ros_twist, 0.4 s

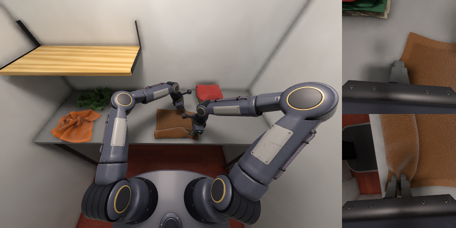R 393 -135 831, -6 14 -99, 100 -1 -7, 8. L 595 -99 818, -1 -41 -91, -100 1 0, 0. Base. Head 0 52. Camera 48 -1 1468, 61 0 -79, 0 -100 0

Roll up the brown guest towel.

right_twist: {linear: {x: 0.000, y: -0.003, z: 0.016}, angular: {x: 0.02, y: -0.01, z: 0.00}}
right_gripper: {position: 0.040}
left_twist: {linear: {x: -0.019, y: 0.018, z: 0.065}, angular: {x: -0.01, y: 0.00, z: 0.00}}
left_gripper: {position: 0.013}
cmd_vel: {linear: {x: 0.000, y: 0.000}, angular: {z: 0.000}}
head: {pan: 0.00, tilt: 0.00}
